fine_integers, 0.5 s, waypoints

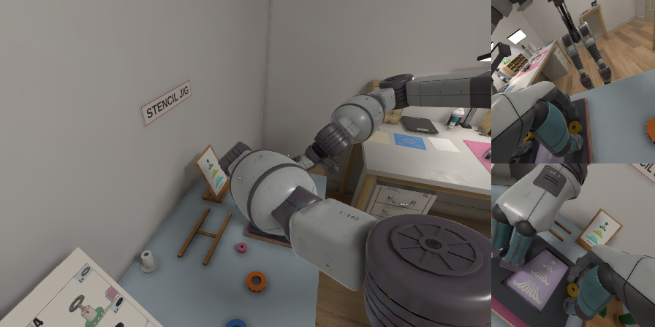R 651 -255 47, -2 -2 -100, 100 -3 -2, 33, tips 22 31 153, 34 84 154, 9 84 154. L 673 -106 47, 0 1 -100, 98 19 0, 32, tips 22 -31 153, 34 -84 154, 8 -83 154. Base. Camera 694 402 625, 13 -81 -57, -99 -16 1
65076,-25486,4667,-22562,-21839,404,3262,2182,3078,15291,3389,8375,15447,862,8386,15446,67310,-10562,4745,-19891,-24207,-182,3167,2158,-3123,15275,3386,-8369,15449,846,-8291,15423,0,0,0

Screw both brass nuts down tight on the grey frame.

65162,-25409,4813,-12810,-28531,154,3214,2134,3166,15292,3392,8403,15449,860,8408,15443,67379,-10370,4786,-9490,-29942,2,3158,2144,-3215,15292,3431,-8365,15450,944,-8400,15427,3,-8,4
